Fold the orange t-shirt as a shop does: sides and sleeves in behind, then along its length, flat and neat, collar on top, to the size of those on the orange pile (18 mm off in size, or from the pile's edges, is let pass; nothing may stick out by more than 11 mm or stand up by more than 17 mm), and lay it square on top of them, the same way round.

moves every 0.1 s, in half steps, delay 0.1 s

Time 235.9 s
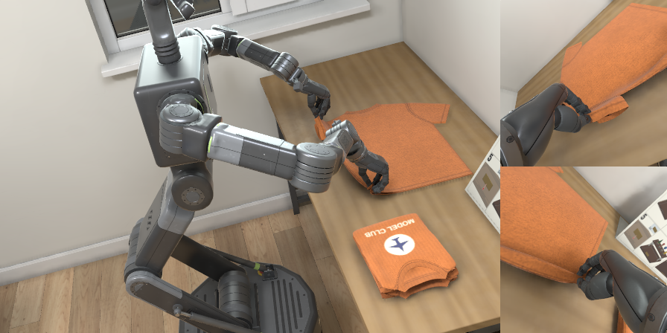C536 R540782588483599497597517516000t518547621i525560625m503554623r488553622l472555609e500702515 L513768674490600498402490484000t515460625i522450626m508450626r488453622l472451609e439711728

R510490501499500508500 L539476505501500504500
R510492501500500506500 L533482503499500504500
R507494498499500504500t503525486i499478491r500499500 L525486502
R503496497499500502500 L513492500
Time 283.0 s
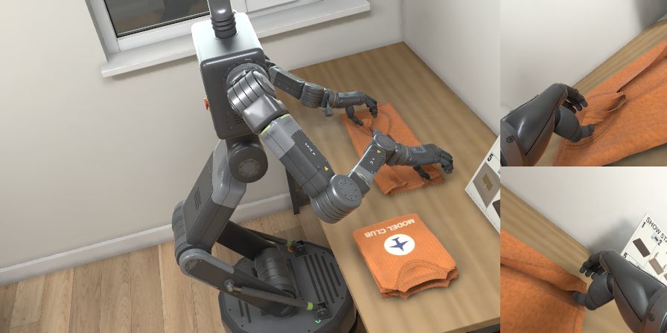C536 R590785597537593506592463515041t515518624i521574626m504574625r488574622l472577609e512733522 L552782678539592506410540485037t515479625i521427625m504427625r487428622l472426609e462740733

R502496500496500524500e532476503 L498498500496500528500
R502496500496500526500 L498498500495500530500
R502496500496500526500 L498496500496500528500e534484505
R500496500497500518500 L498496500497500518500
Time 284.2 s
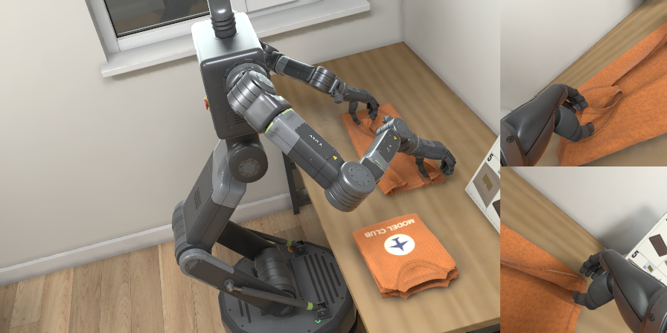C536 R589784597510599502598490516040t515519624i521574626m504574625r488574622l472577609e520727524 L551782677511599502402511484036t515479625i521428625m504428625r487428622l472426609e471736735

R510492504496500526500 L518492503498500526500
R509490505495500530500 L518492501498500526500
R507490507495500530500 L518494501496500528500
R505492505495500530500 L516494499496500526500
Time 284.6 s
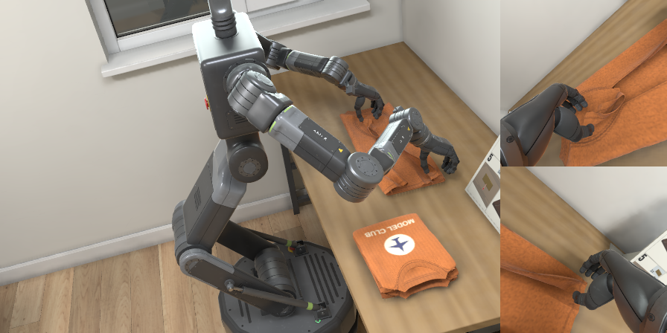C536 R590783598492600498598508516040t515519624i521574626m504574625r488574622l472577609e526724528 L554781678493600499402493484036t515479625i521428625m504428625r487428622l472426609e478735733

R503496505495500530500 L512498498496500524500
R503498505496500528500 L510504500497500520500
R499500504496498526500 L508510499498500516500
R494500501497500518500 L500510498498500510500
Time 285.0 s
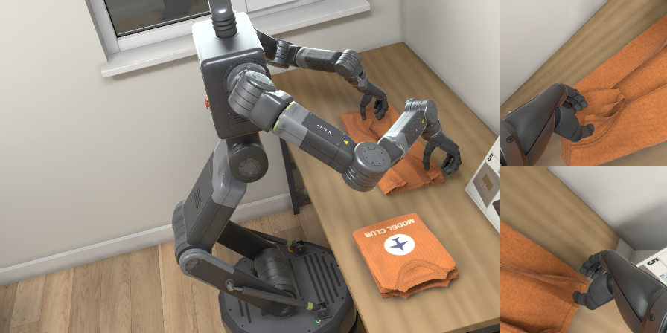C536 R590782599472596495595528516040t515519624i521574626m504574625r488574622l472577609e531722534 L557781677478597497404477484036t515479625i521428625m504428625r487428622l472426609e485733730

R488500498499500508500 L493504495
R478498497 L477500494
R468500495 L461500492
R460502494 L451500490
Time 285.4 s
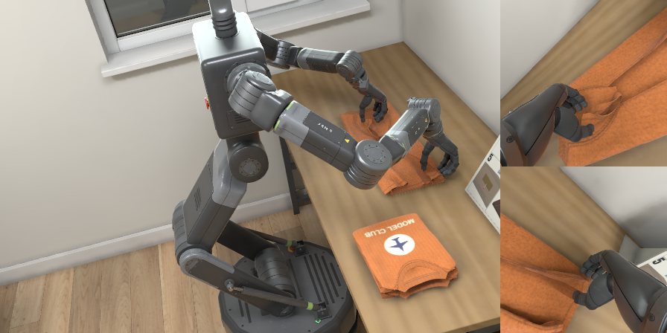C536 R588783598467594494593534516040t515519624i521574626m504574625r488574622l472577609e532721535 L554783676475597496405474484036t515479625i521428625m504428625r487428622l472426609e486734729

R459502494 L447500488
R460500494e488496476 L451498490
R461500492 L453500491
R461498492 L457498491e482498511
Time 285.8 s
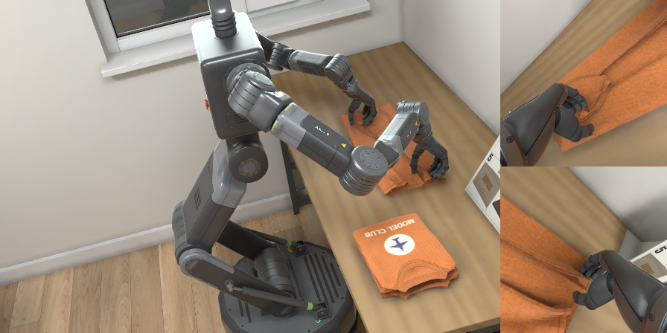C536 R580783597467594494593533516040t515519624i521574626m504574625r488574622l472577609e529722531 L544783674475597496405475484036t515479625i521428625m504428625r487428622l472426609e481735731

R461498492 L457498491
R464498494 L461498492
R469498493 L467498493
R477498494 L475496494
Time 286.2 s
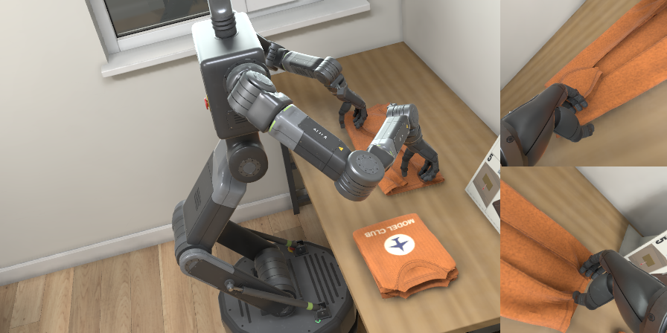C536 R573783595467594494593533516040t515519624i521574626m504574625r488574622l472577609e526722526 L536783672475597496405475484036t515479625i521428625m504428625r487428622l472426609e477735733

R482494497 L480492497
R486486500501500496500 L484486500500500498500
R488476500501500492500 L487478504501500496500
R490470500502500490500 L489472506501500494500
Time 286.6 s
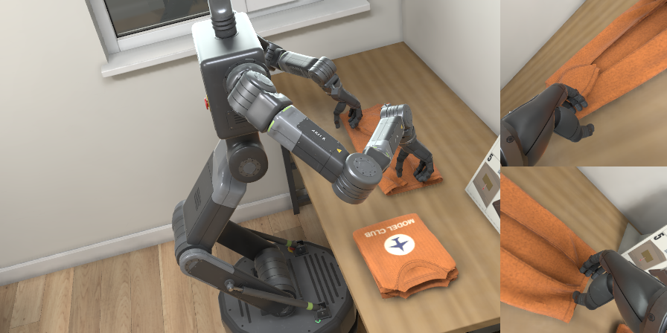C536 R569782595469595495593532516040t515519624i521574626m504574625r488574622l472577609e525722524 L533781672476597496404475484036t515479625i521428625m504428625r487428622l472426609e475735734

R490466500502500490500 L489468506501500494500
R491466503502500490500 L491468507501500494500
R493468503502500490500 L493470505501500494500
R496472501502500490500 L497474506501500494500
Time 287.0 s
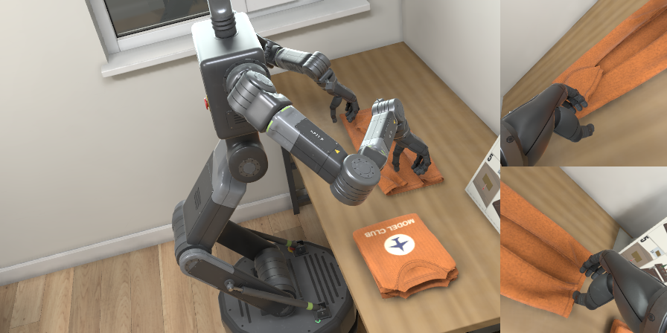C536 R568775595476597496596525516040t515519624i521574626m504574625r488574622l472577609e523720521 L531775673480598497403480484036t515479625i521428625m504428625r487428622l472426609e473733736

R498476502501500492500 L497478506501500494500
L499486504
hold
R498498500 L500498500
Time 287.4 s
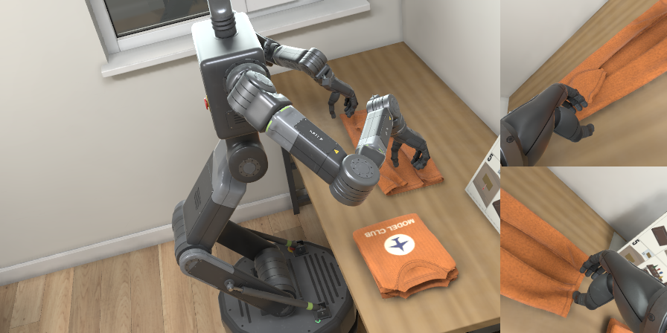C536 R568772595480598496597520516040t515519624i521574626m504574625r488574622l472577609e523719520 L531772674483599497403483484036t515479625i521428625m504428625r487428622l472426609e473732737

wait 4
L498498500
hold
hold
hold
R495496507500496500500 L505498505500504500500t500502500i500498500m500498500r500498500l500498500
R492494515500492498500 L511496510500508500500
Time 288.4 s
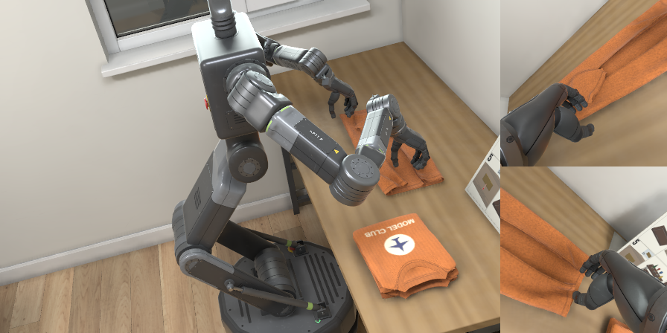C536 R567772595480598496596521516040t515519624i521574626m504574625r488574622l472577609e523719520 L531771674483599497403483484036t515479625i521428625m504428625r487427622l472425609e473732737

R486490522500490498500 L516494513500512498500
R484490526501488496500 L520494515500514498500
R481490529501486496500 L522496518500516498500
R481490531501484496500 L524496518498518498500
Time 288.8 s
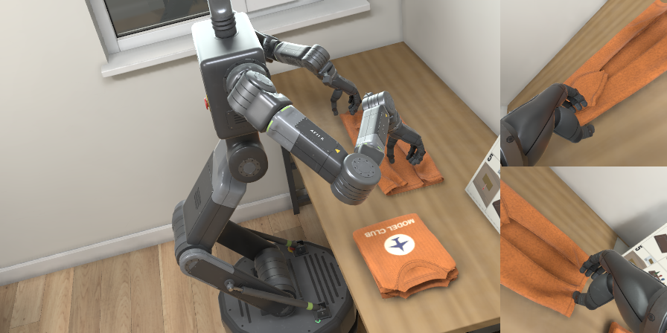C536 R565770600482598495595519524040t515519624i521574626m504574625r488574622l472577609e524720521 L534771677483599499402483492040t515481625i521426625m504426625r487426622l472424609e473730740

R480488535501482496500 L526494518499520496500
R477488541503480496500 L529494521499522496500
R475490543503480496500 L529494521501522496500
R474490547503478496500e515502521 L531494523501524496500
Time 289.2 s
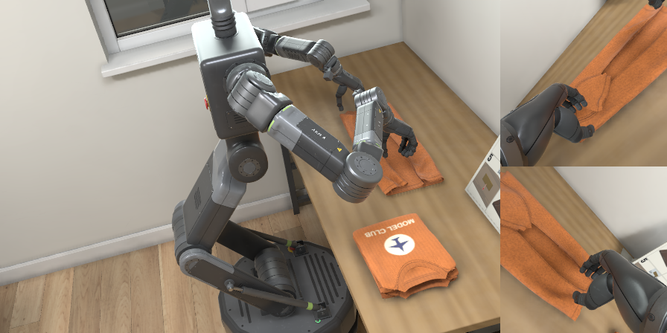C536 R561768607485599494592516536040t515519624i521574626m504574625r488574622l472577609e525721524 L540770681486599501401486506040t515481625i521426625m504426625r487426622l472424609e472726743

R474490551503476496500 L531494523499526496500
R474490551503474496500 L532496525499526496500
R471490556503472496500 L533498523498528498500
R473492558503472496500 L533498523498530498500
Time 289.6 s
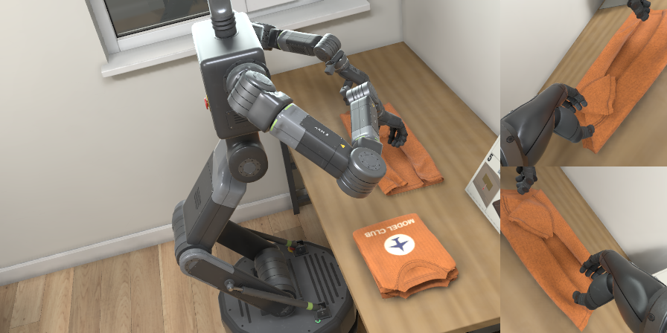C536 R556767617489599493585513551040t515519624i521574626m504574625r488574622l472577609e528722529 L546770686488599503404488524040t515481625i521426625m504426625r487426622l472424609e472721746

R472492562503470496500 L533496523499532496500
R474494565503470496500 L533496523499532496500
R473494567505468497500 L533496521499532496500e513480506
R475496569505468497500 L533498519497532495500
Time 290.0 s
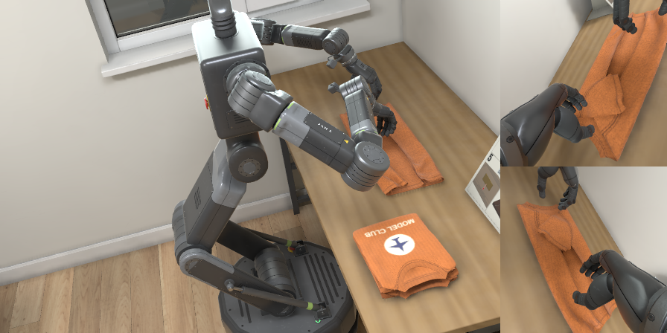C536 R550766630493599493573510568040t515519624i521574626m504574625r488575622l472577609e531724537 L553769691491599504411490545040t515481625i521426625m504426625r487426622l472424609e474718747

R477496571505466497500 L531498519497534495500
R476498575505466497500e522498556 L530500517498536498500
R477500579505464497500 L530498517499536496500
R479502586505462497500 L530500515497538495500
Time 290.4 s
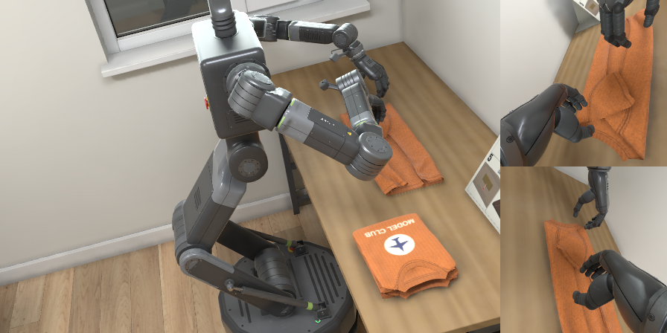C536 R546765645496600494555507583040t515519624i521574626m504574625r488574622l472577609e535725547 L560769695494600504424493564040t515481625i521426625m504426625r487426622l472424609e477715747

R478506592506458499500 L530502515497540495500
R477508594506458499500 L528506515496540497500
R477510594506458499500 L528506513496540497500
R478512590504460499500 L526508512496540497500
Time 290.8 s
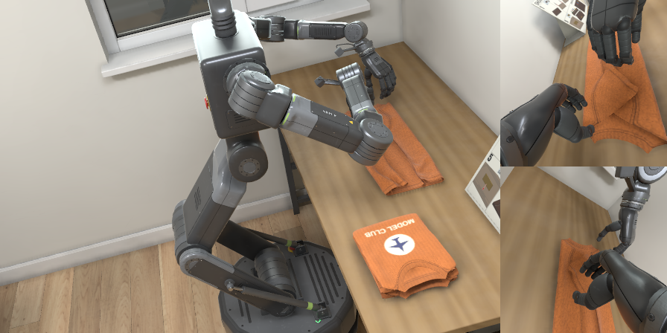C536 R541767664499600496529504595040t515519624i521574626m504574625r488574622l472577609e538724562 L566771698497600503444496583040t515481625i521426625m504426625r487426622l472424609e483716745

R481512584504462499500 L523508510496536497500
R482514576504466499500 L519510507498532498500
R486514567506472499500 L515510506498528498500
R487514557504476499500 L514510504498524498500
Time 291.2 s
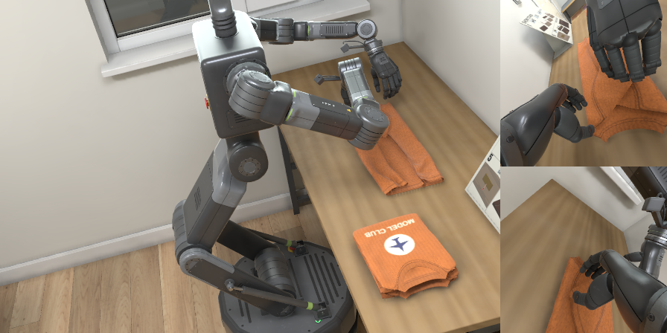C536 R538770680500600498504502600040t515519624i521574626m504574625r488574622l472577609e539723577 L571773700499600500465499594040t515481625i521426625m504426625r487426622l472424609e490717740

R491516543502482500500e497492548 L510510504498518500500
R492516535502486500500e502484539 L508510501500512500500
R494516527502488500500e505480533 L506512501500510500500
R494516523502490500500e499486530 L504514501500508500500
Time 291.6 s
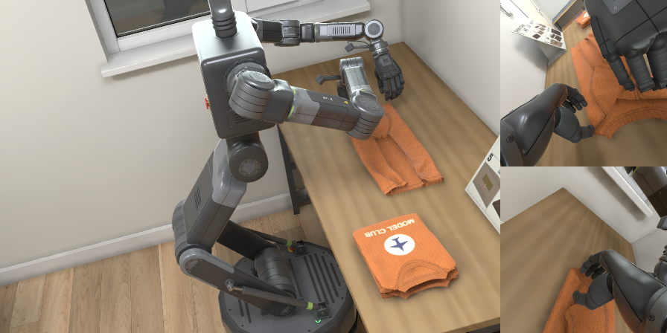C536 R536774690500600500492500600040t515519624i521574626m504574625r488574622l472577609e538721587 L573776701500600499477501597040t515481625i521426625m504426625r487426622l472424609e495718736

R497516520502492498500 L502514500500506500500
R495518517502492498500 L502514500500506498500
R494520511500494500500 L502514500
R495518509500496500500 L500514498500504500500
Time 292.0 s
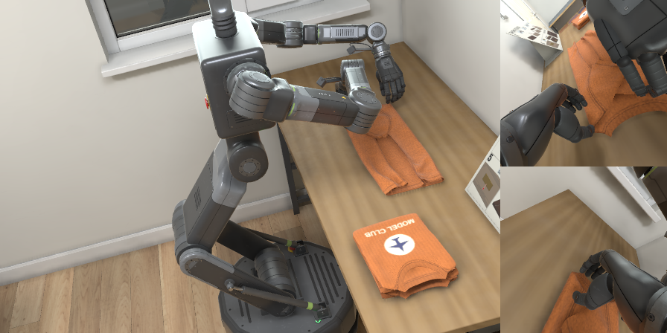C536 R535778694500600500486500599040t515519624i521574626m504574625r488574622l472577609e537720592 L574779702500600499481501598040t515481625i521426625m504426625r487426622l472424609e497719734

R497516508 L500514498
R499514506500498500500 L500512498502502500500
R498512502 L500510500
R498510500 L498508498
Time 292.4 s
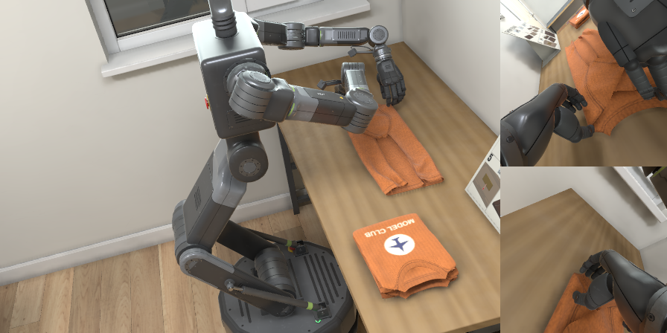C536 R535782696500600500484500599040t515519624i521574626m504574625r488574622l472577609e535722595 L574782702500600499483501599040t515481625i521426625m504426625r487426622l472424609e498720732

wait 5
R498496498
L498496498
hold
hold
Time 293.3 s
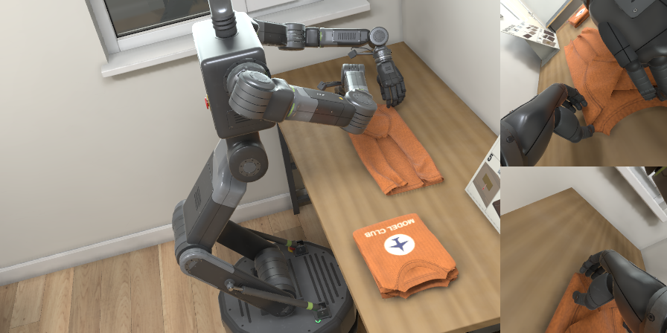C536 R535783696500600500484500599040t515519624i521574626m504574625r488574622l472577609e534722596 L574783702500600500483500599040t515481625i521426625m504426625r487426622l472424609e499720731

hold
R499500496 L498500498
R499508496 L499506496498502500500
R499516496 L497514493496502499500
R499520496500498500500 L497518493496500499500
R499518494 L499518494496500499500
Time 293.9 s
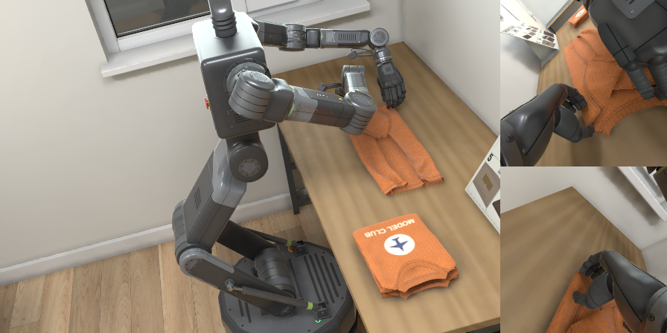C536 R535784695500600500484500599040t515519624i521574626m504574625r488574622l472577609e534723595 L574785701500600498484502599040t515481625i521426625m504426625r487426622l472424609e499721731

R499518494 L499516494496500499500
R499514494 L497512493
R499510496 L496508497
R498508498 L496508497
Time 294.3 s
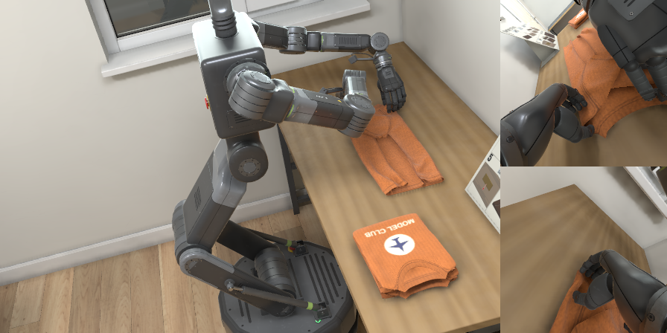C536 R535788695500600500483500599039t515520624i521574626m504574625r488574622l472577609e533725596 L574788700500600496484504599040t515481625i521426625m504426625r487426622l472424609e499723729

hold
R500506498 L498506498
R501504496 Lt501499499
R501504496500500500500 Lt501498500m500498501
